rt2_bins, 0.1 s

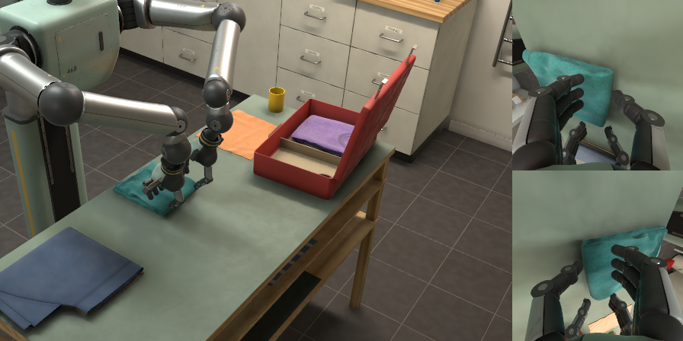R 471 -61 59, -35 14 -93, -94 -3 35, 42, tips 0 -31 145, 23 29 147, 0 29 147, -23 29 147. L 471 56 60, -34 -15 -93, 94 -3 -34, 42, tips 0 31 145, 23 -29 147, 0 -29 147, -23 -29 147. Base. Camera 1471 -1136 1190, -44 69 -58, 82 57 5

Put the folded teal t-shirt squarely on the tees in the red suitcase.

0 128 128 125 128 128 128 170 128 128 128 128 128 128 128 128 128 128 128 128 129 128 125 128 128 128 170 128 128 128 128 128 128 128 128 128 128 128 128 128 128 128
